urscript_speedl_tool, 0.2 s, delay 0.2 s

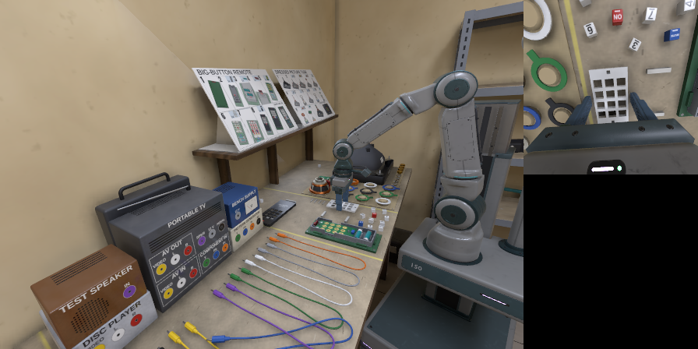R 283 458 862, 0 100 0, -57 0 -82, 71. Base. Camera 479, -3 33 94, 100 9 0

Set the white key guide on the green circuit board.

speedl(in_tool([0.000, 0.000, 0.000, 0.00, 0.00, 0.00]), a=5)
rq_move(120)
set_base([0.000, 0.000, 0.00])
